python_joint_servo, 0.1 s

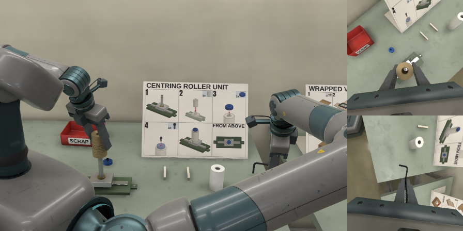R joints 122 48 -123 98 -81 59 -62, 706 -314 1000, 36 11 -93, 88 28 37, 4. L joints 118 48 -109 131 -94 75 79, 541 212 992, 35 -2 -94, -5 -100 0, 48. Torso joints 633. Base. Camera -300 -517 1625, 79 43 -43, 49 -87 3
right.servo_j([2.127, 0.841, -2.153, 1.705, -1.411, 1.036, -1.087])
right.gripper.move(0.004)
left.servo_j([2.064, 0.839, -1.903, 2.279, -1.649, 1.316, 1.383])
left.gripper.move(0.048)
torso.move(0.633)
base.move(0.000, 0.000, 0.000)

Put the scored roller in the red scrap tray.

right.servo_j([2.127, 0.840, -2.153, 1.704, -1.410, 1.037, -1.088])
right.gripper.move(0.000)
left.servo_j([2.090, 0.873, -1.907, 2.209, -1.613, 1.340, 1.330])
left.gripper.move(0.037)
